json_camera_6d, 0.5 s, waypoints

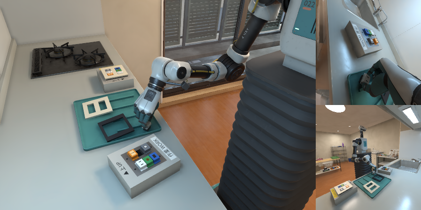R -43 69 917, -17 76 63, -42 52 -75, 11, tips 15 29 124, 15 65 125, 7 44 71, -10 40 63, -21 39 56. Base. Camera 616, 0 -82 -57
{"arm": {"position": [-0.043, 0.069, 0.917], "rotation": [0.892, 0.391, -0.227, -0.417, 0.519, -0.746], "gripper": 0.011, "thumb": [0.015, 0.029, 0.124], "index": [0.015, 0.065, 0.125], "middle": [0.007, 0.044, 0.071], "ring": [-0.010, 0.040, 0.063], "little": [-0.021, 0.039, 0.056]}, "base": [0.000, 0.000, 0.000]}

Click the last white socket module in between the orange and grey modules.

{"arm": {"position": [-0.043, 0.041, 0.889], "rotation": [0.943, 0.313, -0.116, -0.279, 0.548, -0.788], "gripper": 0.000, "thumb": [0.015, 0.035, 0.122], "index": [0.016, 0.057, 0.123], "middle": [0.007, 0.044, 0.066], "ring": [-0.010, 0.041, 0.057], "little": [-0.021, 0.040, 0.052]}, "base": [0.000, 0.000, 0.000]}
